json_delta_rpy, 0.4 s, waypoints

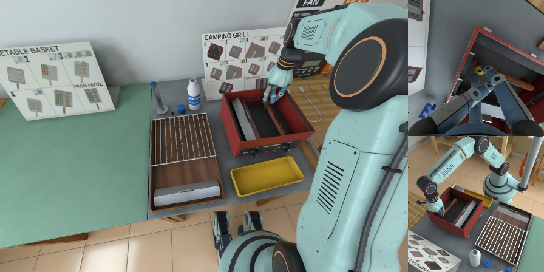R 540 -80 118, 0 0 -100, -100 -8 0, 30, tips 0 34 130, 12 12 155, -16 7 155. Base. Head 0 57. Camera 46 210 576, 54 0 -84, 0 -100 0

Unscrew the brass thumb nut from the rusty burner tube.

{"arm": {"position": {"x": -4.0, "y": 7.2, "z": -5.1}, "rotation": {"roll": 0.1, "pitch": 0.5, "yaw": 49.8}, "thumb": {"thumb_x": 0.0, "thumb_y": 0.1, "thumb_z": -0.1}, "index": {"index_x": 0.5, "index_y": -1.1, "index_z": 0.1}, "middle": {"middle_x": 2.1, "middle_y": 1.3, "middle_z": 0.0}}, "base": {"forward": 0.1, "left": 0.1, "turn_left": 0.0}}
